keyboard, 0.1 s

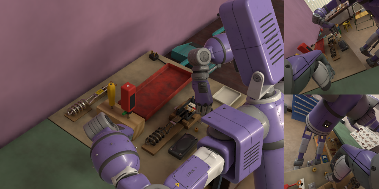R 258 989 1071, 0 100 0, 11 0 -99, 23, tips 14 20 125, 15 74 125, 6 43 74, -10 41 66. L -38 945 829, 0 100 0, -49 0 -87, 0, tips 21 -44 80, 17 -46 124, 6 -44 75, -10 -40 66. Base. Camera 1926, 1 64 77, 100 -2 0

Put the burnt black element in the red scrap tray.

R> a15 r7 s9 i1 e5 j1 z22 thumb 0 -6 0 index 0 6 0
